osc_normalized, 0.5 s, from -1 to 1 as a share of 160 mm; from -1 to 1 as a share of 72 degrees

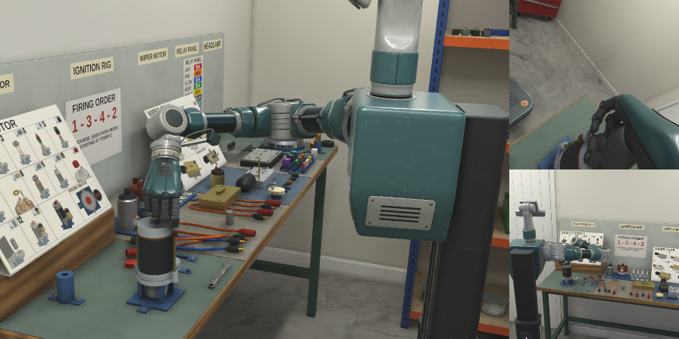R 462 -134 179, -1 0 -100, -19 98 0, 0, tips 17 34 106, 22 54 108, 6 44 68, -10 40 60, -21 41 54. Base. Camera 158 1017 656, 11 -95 -28, -99 -13 4

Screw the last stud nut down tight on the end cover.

[0.009, -0.025, 0.002, -0.008, 0.000, -0.700, 1.00, 0.000, 0.000, 0.000, 0.000, -0.001, 0.006, 0.000, 0.007, -0.026, -0.005, 0.012, -0.022, -0.006, 0.006, -0.027, 0.000, 0.000, 0.000]
